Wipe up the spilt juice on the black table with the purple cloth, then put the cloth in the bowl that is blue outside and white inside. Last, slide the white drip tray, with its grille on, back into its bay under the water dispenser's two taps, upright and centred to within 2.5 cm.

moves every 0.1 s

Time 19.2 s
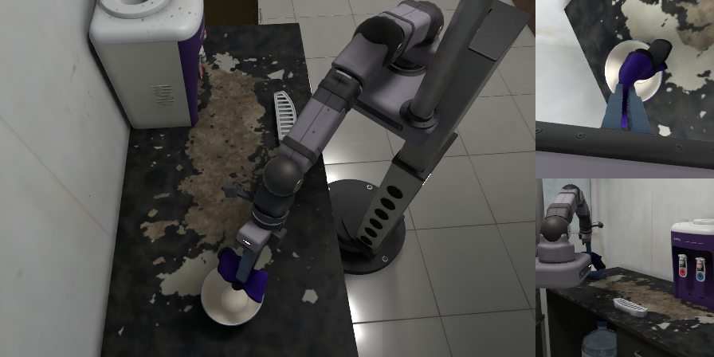C560 R487711309471588463548547574009e551623395

R501499469495505502500
R500499484
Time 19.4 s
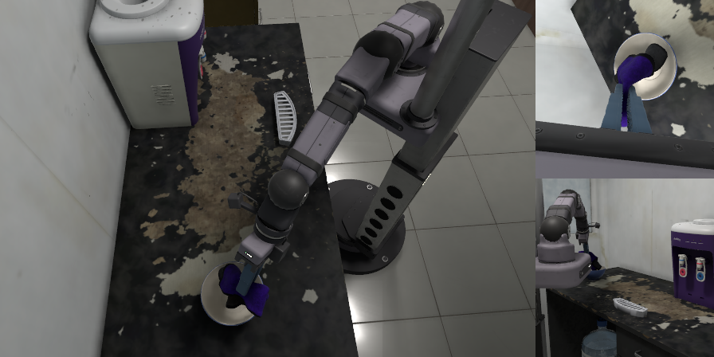C560 R487711303469587461549550571009e552628392

R500500494498501500500
hold
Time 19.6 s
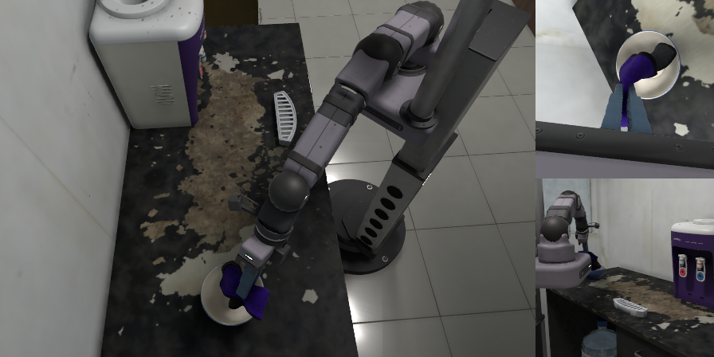C560 R487711303469586461550550571009e552630391

hold
hold
